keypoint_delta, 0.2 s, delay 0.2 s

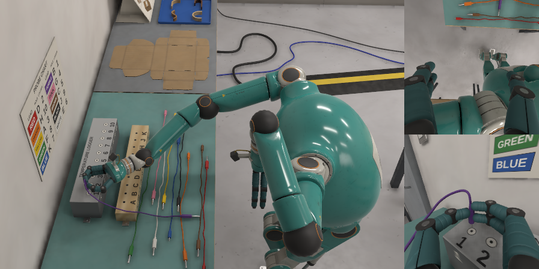R -399 1313 1139, -83 -2 -56, -56 -1 83, 2, tips 0 -11 130, 12 7 131, -12 9 131. L 163 1099 960, 0 100 0, 4 -1 100, 126, tips 0 75 145, 12 -74 147, -12 -74 147. Base. Camera 1449, 0 69 73, 100 0 0

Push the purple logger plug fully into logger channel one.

R501508499498500503503500496t500519484i500482488m500481488 B500500500
